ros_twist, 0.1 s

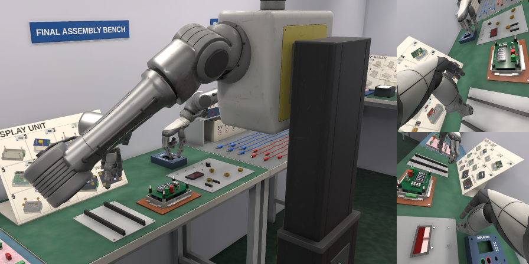R 566 -160 884, -10 7 -99, 45 89 2, 4, tips 16 35 135, 17 65 135, 7 47 80, -11 44 71. L 506 179 909, 0 0 -100, -64 77 0, 84, tips 11 -1 133, 26 -101 135, 7 -101 135, -11 -43 71. Base. Camera -497 898 1418, 64 -72 -28, -75 -66 0

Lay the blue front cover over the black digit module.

right_twist: {linear: {x: 0.105, y: -0.064, z: -0.020}, angular: {x: 0.01, y: 0.07, z: 0.39}}
right_gripper: {position: 0.005}
right_thumb: {thumb_x: 0.000, thumb_y: 0.000, thumb_z: 0.000}
right_index: {index_x: 0.000, index_y: 0.000, index_z: 0.000}
right_middle: {middle_x: 0.000, middle_y: 0.000, middle_z: 0.000}
right_ring: {ring_x: 0.000, ring_y: 0.000, ring_z: 0.000}
left_twist: {linear: {x: 0.000, y: 0.000, z: 0.000}, angular: {x: 0.00, y: 0.00, z: 0.00}}
left_gripper: {position: 0.084}
left_thumb: {thumb_x: 0.000, thumb_y: 0.000, thumb_z: 0.000}
left_index: {index_x: 0.000, index_y: 0.000, index_z: 0.000}
left_middle: {middle_x: 0.000, middle_y: 0.000, middle_z: 0.000}
left_ring: {ring_x: 0.000, ring_y: 0.000, ring_z: 0.000}
cmd_vel: {linear: {x: 0.000, y: 0.000}, angular: {z: 0.00}}
